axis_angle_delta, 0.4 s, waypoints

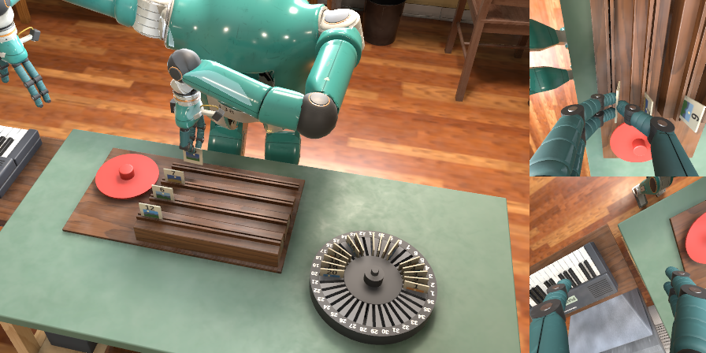R 272 -523 192, 0 0 -100, 48 88 0, 126, tips 0 -75 146, 12 74 147, -12 74 147. L 329 -95 104, 0 -2 -100, 99 -15 0, 0, tips 0 6 145, 12 -8 146, -12 -8 146. Base. Camera 1322 217 1039, -70 -9 -71, -14 99 0

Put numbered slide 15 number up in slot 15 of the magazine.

right position: 0.0 0.1 0.0; rotation: -0.92 0.38 0.04 0.1; index: 0.0 0.0 0.0; middle: 0.0 0.0 0.0
left position: 5.7 10.4 1.8; rotation: -0.26 0.18 -0.95 11.1; thumb: 0.0 -3.1 -2.2; index: 0.0 2.7 -1.5; middle: 0.0 2.4 -1.4
base: 0.0 0.0 0.0
